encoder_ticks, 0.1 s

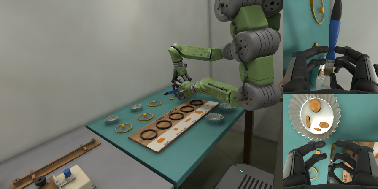R joints -31 -1 68 38 117 139 -29, 487 2 88, 1 -17 -99, -100 -6 0, 22, tips 18 -19 131, 18 19 131, -18 19 131, -18 -19 131. L joints -30 -29 7 111 113 32 56, 494 74 80, 96 -10 -25, 25 1 97, 11, tips 18 15 129, 18 -12 130, -18 -20 131, -18 17 129. Torso joints 691. Base. Camera -169 890 413, 75 -59 -30, -65 -74 -15
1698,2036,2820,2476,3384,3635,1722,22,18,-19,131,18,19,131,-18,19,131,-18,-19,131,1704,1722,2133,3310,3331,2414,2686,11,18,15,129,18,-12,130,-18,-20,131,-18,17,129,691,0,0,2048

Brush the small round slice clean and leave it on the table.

1697,2036,2825,2472,3380,3640,1718,30,18,-23,131,18,23,130,-18,23,131,-18,-23,131,1704,1722,2133,3310,3332,2414,2685,0,18,10,127,18,-5,126,-18,-13,127,-18,10,126,691,0,0,2048
